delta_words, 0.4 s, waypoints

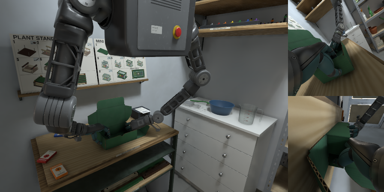R -90 524 975, -63 52 57, -71 -8 -70, 0, tips 15 42 123, 22 53 126, 7 53 126, -12 53 122. L -216 511 818, 36 89 29, -67 46 -58, 38, tips 15 -19 124, 21 -71 124, 4 -73 125, -13 -71 121. Base. Camera 1446, 1 29 96, 100 -2 0

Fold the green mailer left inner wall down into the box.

R right 5 down 8 near 2 tipaway 2 tipleft 1t505533481i498478489m499488493r501495498 L left 2 down 13 near 7 tipaway 0 close 7t501494500i500503500m500502500r500501500 B500500500
